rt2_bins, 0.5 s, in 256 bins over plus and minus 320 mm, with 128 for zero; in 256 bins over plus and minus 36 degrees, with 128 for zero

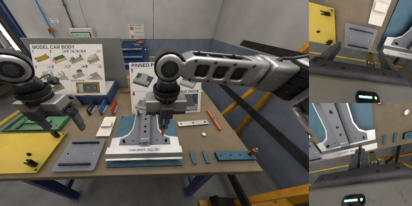R 357 -32 167, -1 -1 -100, 2 -100 1, 5. L 350 310 166, 0 0 -100, 0 -100 0, 110. Base. Head 0 39. Camera 126 0 452, 78 0 -63, 0 -100 0

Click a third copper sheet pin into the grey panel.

0 133 170 123 128 128 128 254 128 128 128 128 128 128 0 128 128 128 128 128
